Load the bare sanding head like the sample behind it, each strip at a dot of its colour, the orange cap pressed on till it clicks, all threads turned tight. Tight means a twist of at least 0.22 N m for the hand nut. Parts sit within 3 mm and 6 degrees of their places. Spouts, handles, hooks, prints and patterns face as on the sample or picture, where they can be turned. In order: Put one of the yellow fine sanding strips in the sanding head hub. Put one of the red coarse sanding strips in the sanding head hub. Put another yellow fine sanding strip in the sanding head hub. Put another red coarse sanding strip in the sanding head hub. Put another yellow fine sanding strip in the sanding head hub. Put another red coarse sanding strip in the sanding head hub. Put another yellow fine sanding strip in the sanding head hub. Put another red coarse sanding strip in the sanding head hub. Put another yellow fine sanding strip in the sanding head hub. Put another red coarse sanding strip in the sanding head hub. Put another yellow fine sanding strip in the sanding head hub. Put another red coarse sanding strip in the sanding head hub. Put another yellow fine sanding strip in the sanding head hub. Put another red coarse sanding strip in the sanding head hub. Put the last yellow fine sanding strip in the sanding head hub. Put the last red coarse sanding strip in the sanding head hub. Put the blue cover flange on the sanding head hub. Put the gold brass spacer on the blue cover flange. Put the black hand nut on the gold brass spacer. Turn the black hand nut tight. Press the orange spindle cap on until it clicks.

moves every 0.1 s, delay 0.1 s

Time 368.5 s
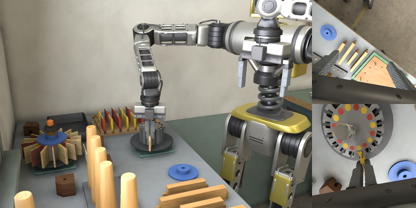C519 R495634526500600500600500496006e487550591 L571570461500600500569500428110e638523435

hold
R500500500500500500510
R500500500500500500509
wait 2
R500495500
R500484500
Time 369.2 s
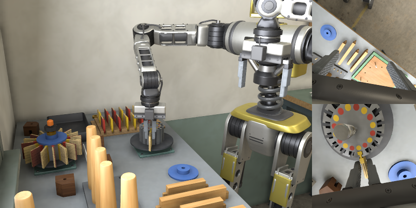C519 R495634526500600500600500496015e487550591 L571570461500600500569500428110e638523435

R500472502500502499500
R500463506500507499500
R499460514500515500500
R498464524500526500500
R498471531500534500500
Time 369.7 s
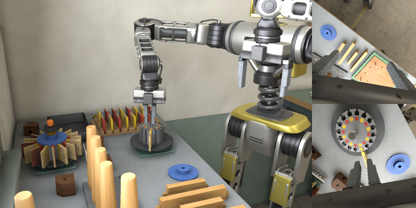C519 R495619529500600499599500484015e488544599 L571570461500600500569500428110e638523435

R498480534501537500500
R498488535501538500500
R497494535500538500500
R497498535500539500500
R497501536500539500500
